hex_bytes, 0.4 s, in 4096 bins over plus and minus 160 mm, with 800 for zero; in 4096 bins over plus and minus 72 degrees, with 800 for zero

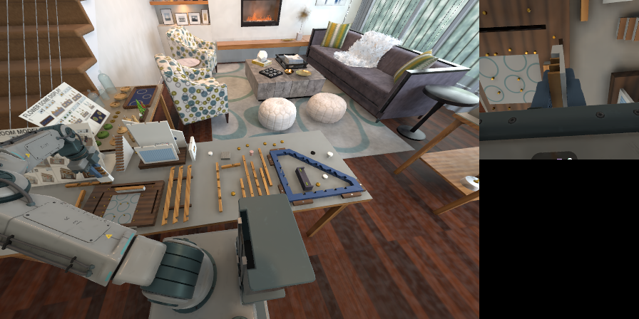R -639 589 435, 0 100 0, -14 0 99, 15. Base. Head -97 49. Camera 739, 0 75 66, 100 0 0

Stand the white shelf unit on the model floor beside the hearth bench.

8A27DBA2E7FF803833FEE800800800800800
